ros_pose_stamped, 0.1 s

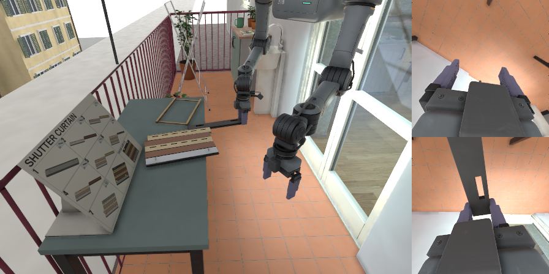R 230 -110 14, -2 0 -100, -28 -96 1, 42. L 480 401 90, 0 0 -100, 0 -100 0, 94. Base. Camera 946 777 639, -41 -74 -54, -87 50 -3
right_pose: {position: {x: 0.2300, y: -0.1096, z: 0.0138}, orientation: {x: 0.990, y: -0.143, z: -0.011, w: 0.003}}
right_gripper: {position: 0.0416}
left_pose: {position: {x: 0.4795, y: 0.4008, z: 0.0902}, orientation: {x: -1.000, y: 0.000, z: 0.000, w: 0.000}}
left_gripper: {position: 0.0940}
base: {forward: 0.0000, left: 0.0000, turn_left: 0.000}

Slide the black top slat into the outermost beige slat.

right_pose: {position: {x: 0.2683, y: -0.1210, z: 0.0148}, orientation: {x: 0.990, y: -0.144, z: -0.009, w: 0.004}}
right_gripper: {position: 0.0316}
left_pose: {position: {x: 0.4796, y: 0.4009, z: 0.0902}, orientation: {x: -1.000, y: 0.000, z: 0.000, w: 0.000}}
